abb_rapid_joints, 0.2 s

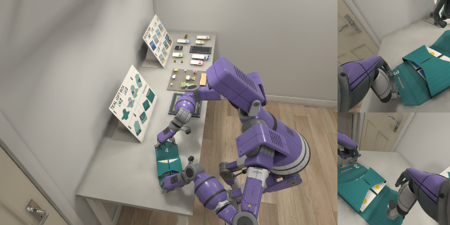R joints 101 24 -69 114 44 -86 58, 512 40 70, 0 6 -100, 92 38 3, 27, tips 16 18 108, 17 76 108, 6 43 74, -10 40 66. L joints 68 71 -45 133 41 -73 70, 471 237 15, 3 -13 -99, -99 -16 -1, 10, tips 18 -29 107, 17 -65 108, 7 -43 74, -10 -40 66. Torso joints 315. Base. Camera 398 847 1163, 8 -70 -71, -100 -6 -4
T_ROB_R: MoveAbsJ [101.1,24.3,-68.5,114.3,43.5,-85.8,58.0], vmax, fine, tool0;
T_ROB_R: g_MoveTo 26.8;
T_ROB_R: Set_thumb [16.0,17.9,107.7];
T_ROB_R: Set_index [16.5,76.0,107.8];
T_ROB_R: Set_middle [6.3,43.4,74.4];
T_ROB_R: Set_ring [-10.1,40.2,66.1];
T_ROB_L: MoveAbsJ [68.3,70.5,-44.7,133.0,41.0,-72.7,70.1], vmax, fine, tool0;
T_ROB_L: g_MoveTo 9.9;
T_ROB_L: Set_thumb [17.9,-28.9,106.7];
T_ROB_L: Set_index [17.5,-64.6,107.9];
T_ROB_L: Set_middle [6.6,-43.0,74.2];
T_ROB_L: Set_ring [-10.1,-40.2,66.2];
Set_torso [315.4];
Set_base [0.0,0.0,0.0];

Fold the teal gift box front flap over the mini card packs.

T_ROB_R: MoveAbsJ [100.4,20.7,-70.6,113.7,38.6,-90.9,68.7], vmax, fine, tool0;
T_ROB_R: g_MoveTo 27.1;
T_ROB_R: Set_thumb [15.7,17.3,106.6];
T_ROB_R: Set_index [16.6,76.3,107.8];
T_ROB_R: Set_middle [6.3,43.3,74.4];
T_ROB_R: Set_ring [-10.2,40.2,66.2];
T_ROB_L: MoveAbsJ [67.2,72.4,-44.2,133.4,41.4,-71.9,71.5], vmax, fine, tool0;
T_ROB_L: g_MoveTo 10.1;
T_ROB_L: Set_thumb [18.3,-29.3,106.6];
T_ROB_L: Set_index [17.3,-64.7,108.0];
T_ROB_L: Set_middle [6.6,-43.0,74.3];
T_ROB_L: Set_ring [-10.1,-40.3,66.5];
Set_torso [314.4];
Set_base [0.1,-0.1,0.0];
